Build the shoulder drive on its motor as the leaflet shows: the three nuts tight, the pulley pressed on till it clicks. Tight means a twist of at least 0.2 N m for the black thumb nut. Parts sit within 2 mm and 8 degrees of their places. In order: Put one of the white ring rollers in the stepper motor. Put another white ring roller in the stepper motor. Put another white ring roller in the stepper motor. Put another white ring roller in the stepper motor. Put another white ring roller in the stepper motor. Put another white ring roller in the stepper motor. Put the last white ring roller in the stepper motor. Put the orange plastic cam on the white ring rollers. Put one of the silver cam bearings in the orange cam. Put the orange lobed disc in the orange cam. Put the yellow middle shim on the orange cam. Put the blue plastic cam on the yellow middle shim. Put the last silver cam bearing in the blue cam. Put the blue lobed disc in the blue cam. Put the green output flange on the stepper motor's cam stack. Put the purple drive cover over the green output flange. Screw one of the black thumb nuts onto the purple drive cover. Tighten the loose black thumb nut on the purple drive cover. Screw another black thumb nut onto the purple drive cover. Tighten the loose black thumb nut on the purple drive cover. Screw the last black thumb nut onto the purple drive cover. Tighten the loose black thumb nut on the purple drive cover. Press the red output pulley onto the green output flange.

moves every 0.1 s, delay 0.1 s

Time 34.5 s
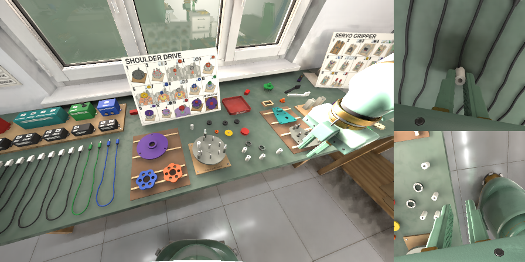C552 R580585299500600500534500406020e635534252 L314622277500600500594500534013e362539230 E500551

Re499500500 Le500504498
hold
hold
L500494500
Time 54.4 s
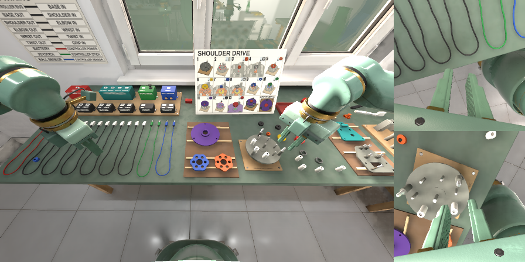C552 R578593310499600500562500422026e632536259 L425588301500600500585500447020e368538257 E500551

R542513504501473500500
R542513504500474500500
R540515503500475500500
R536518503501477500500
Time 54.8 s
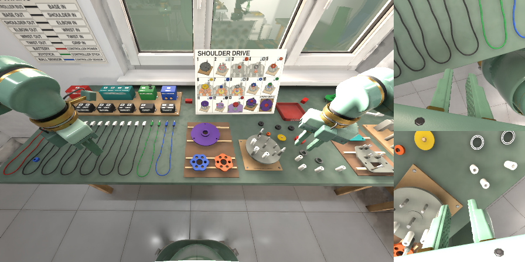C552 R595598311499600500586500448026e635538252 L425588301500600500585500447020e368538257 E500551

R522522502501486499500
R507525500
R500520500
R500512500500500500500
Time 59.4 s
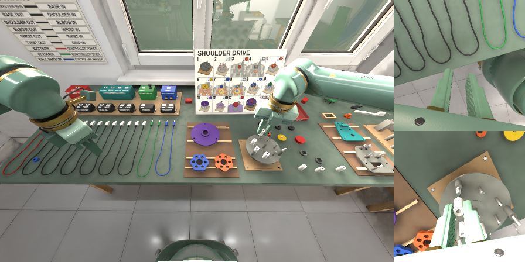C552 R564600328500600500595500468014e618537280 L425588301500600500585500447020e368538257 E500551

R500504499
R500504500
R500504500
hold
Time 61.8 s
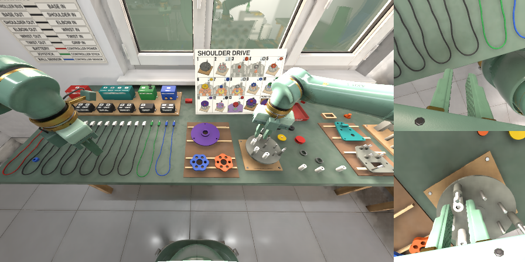C552 R565603327500600500595500468021e619538279 L425588301500600500585500447020e368537257 E500551

R530483479
R538494474
R541499473
R542499472
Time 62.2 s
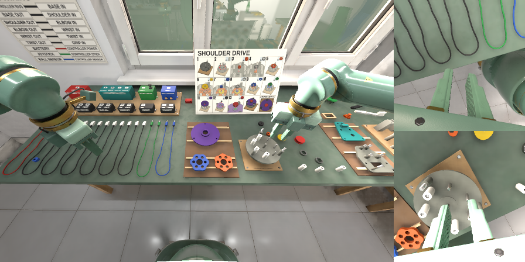C552 R579597318500600500595500468026e630536263 L425588301500600500585500447020e368538257 E500551

R542499472
R541501472
R535510475
R528519480
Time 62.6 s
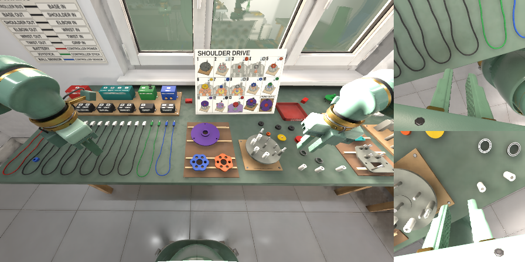C552 R597598306500600501595501468026e637538244 L425588301500600500585500447020e368538257 E500551

R516525489
R506527496
R501521500
R500512500
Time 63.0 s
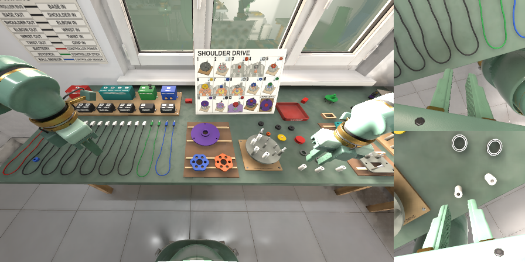C552 R603609302500600500595500468026e638540240 L425588301500600500585500447020e368538257 E500551

R500505499
hold
hold
R499505500
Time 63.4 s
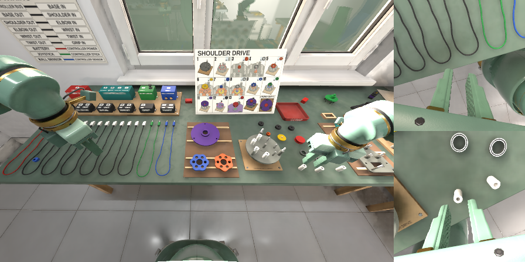C552 R603611302500600500595500468026e638540241 L425588301500600500585500447020e368538257 E500551

R499511500
R500516500
R500518500
R499515499
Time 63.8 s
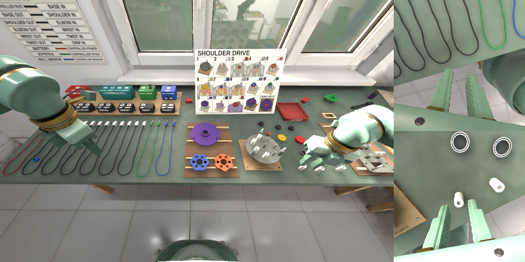C552 R603617302500600500595500468026e638542243 L425588301500600500585500447020e368538257 E500551

R499509499
R500504499
hold
hold
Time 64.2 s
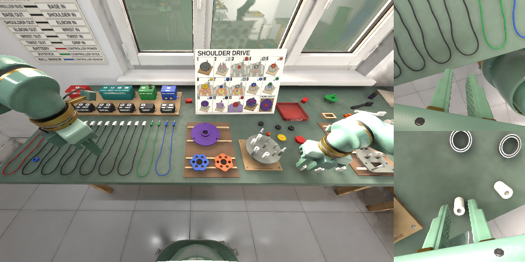C552 R602621302500600500595500468026e638542243 L425588301500600500585500447020e368538257 E500551

R500499500500500500486
hold
hold
R500500500500500500497
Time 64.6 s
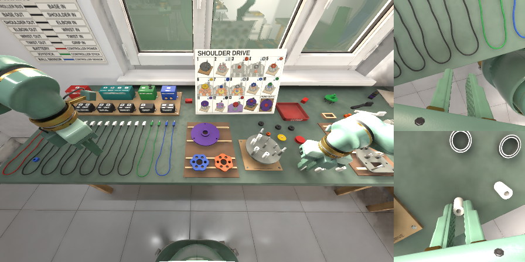C552 R603621302500600500595500468014e637542243 L425588301500600500585500447020e368538257 E500551

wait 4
R500500499
hold
hold
R500493499
R500483499
R499469500
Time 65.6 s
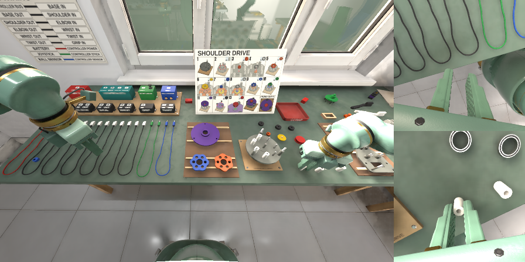C552 R603618301500600500595500468014e638541242 L425588301500600500585500447020e368537257 E500551

R494460501500502500500
R480462505500507500500e498490511
R465470509500512500500
R457474511499514499500
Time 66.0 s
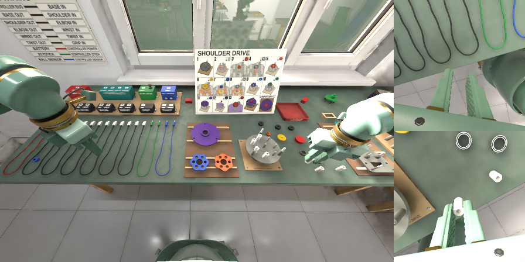C552 R596603304500600501592500461014e637538246 L425588301500600500585500447020e368538257 E500551

R455477511499515500500
R456478511500515500500
R460482510500514500500
R474501506500509501500
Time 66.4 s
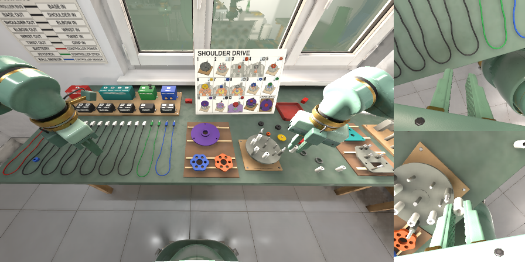C552 R577593308501600500581499441014e630535263 L425588301500600500585500447020e368538257 E500551

R490520502
R499521500
R500513499
R500506499
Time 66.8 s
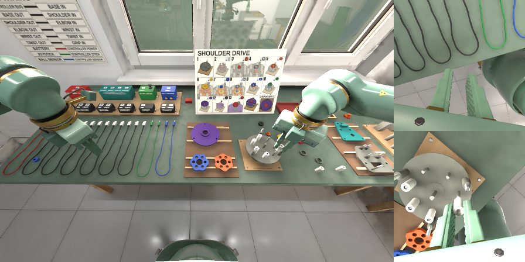C552 R572599310500600500578500437014e629538265 L425588301500600500585500447020e368538257 E500551

hold
hold
hold
R500502500
R500504500
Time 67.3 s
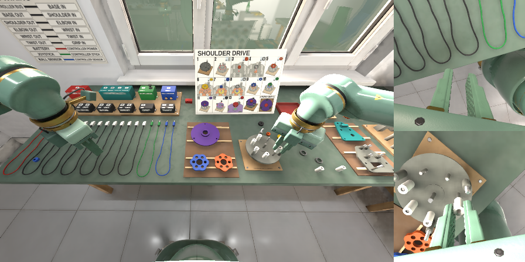C552 R572600310500600500578500437014e629538265 L425588301500600500585500447020e368538257 E500551

R500505500
R500504500
hold
hold
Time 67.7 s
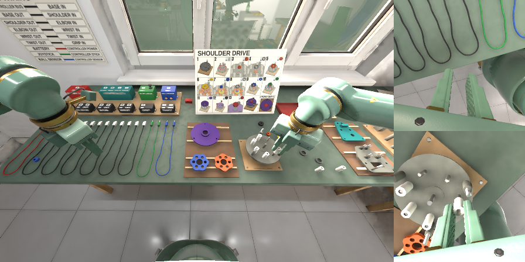C552 R572602310500600500578500437014e629539265 L425588301500600500585500447020e368538257 E500551

hold
R500506499e499498501
R500511499
R500511500
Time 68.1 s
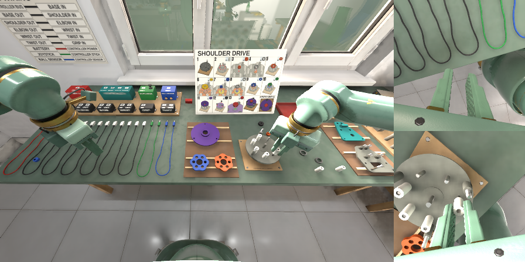C552 R572605310500600500578500437014e629539266 L425588301500600500585500447020e368538257 E500551

R500509500
R500505499
R500502499500500500515
R500500500500500500507
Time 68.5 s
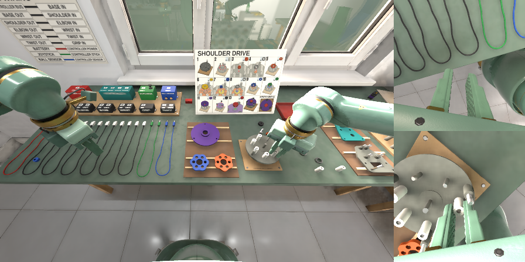C552 R572608310500600500578500437021e628540266 L425588301500600500585500447020e368538257 E500551

R500500500
hold
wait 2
R500493499
R500484499
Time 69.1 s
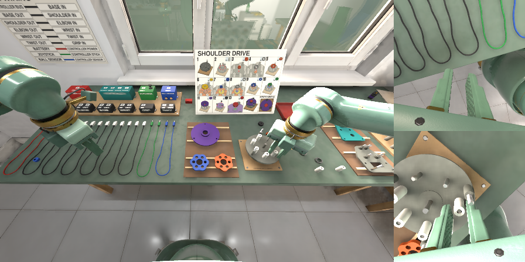C552 R572608310500600500578500437021e629540266 L425588301500600500585500447020e368538257 E500551

R500471500
R503463499500500500505
R517477496
R532497493
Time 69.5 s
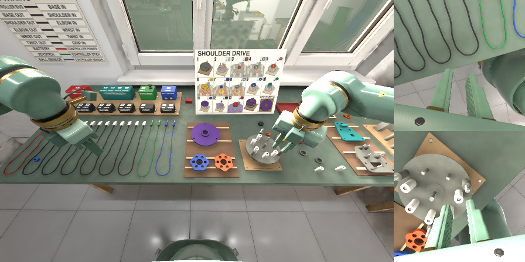C552 R574595310500600500578501438026e631536262 L425589301500600500585500447020e368538257 E500551

R541510491
R544517490
R544519490
R544518490
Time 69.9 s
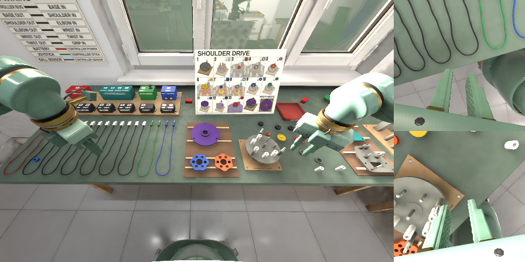C552 R592601306500600500578500437026e637538247 L425588301500600500585500447020e368538257 E500551

R542517490
R540517491
R535515492
R528512493
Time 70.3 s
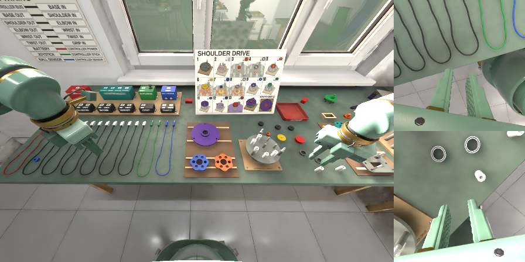C552 R610608302500600500578500437026e639540236 L425588301500600500585500447020e368538257 E500551

R519507496
R511504498
R505501499
hold
